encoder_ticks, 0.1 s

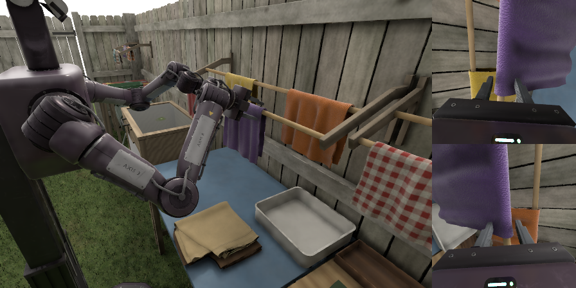R joints 44 27 -22 108 -50 -72 -9, 667 -163 553, 91 -2 -42, 42 -1 91, 48. L joints 66 20 -50 97 -59 -74 19, 669 28 553, 91 -1 -42, -42 1 -91, 45. Torso joints 936. Base. Camera 150 -789 811, 43 79 -44, 87 -49 -1
2549,2354,1795,3281,1474,1230,1944,48,2798,2271,1478,3154,1379,1203,2267,45,936,0,0,2048

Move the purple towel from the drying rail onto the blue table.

2552,2368,1776,3277,1496,1242,1942,48,2805,2282,1458,3151,1401,1215,2264,45,936,0,0,2048
